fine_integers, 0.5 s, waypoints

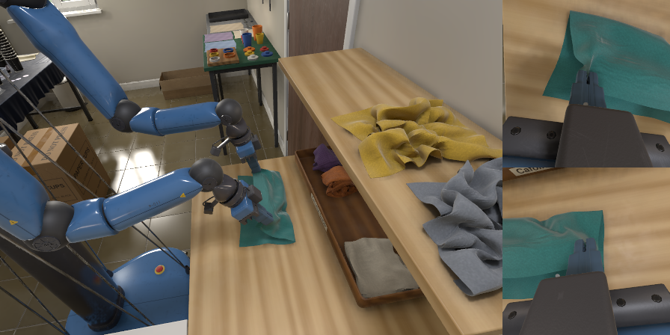R 574 -134 88, 57 0 -82, 1 -100 0, 2. L 578 82 85, 27 0 -96, 0 -100 0, 2. Base. Camera 511 -599 668, 6 76 -65, 99 -14 -8
57397,-13379,8785,29957,104,9457,209,57817,8172,8506,-31098,22,-4306,190,0,0,0

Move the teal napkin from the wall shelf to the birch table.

53538,-13774,4181,30197,34,8443,459,54230,7974,3970,-31125,21,-4189,0,5,0,0
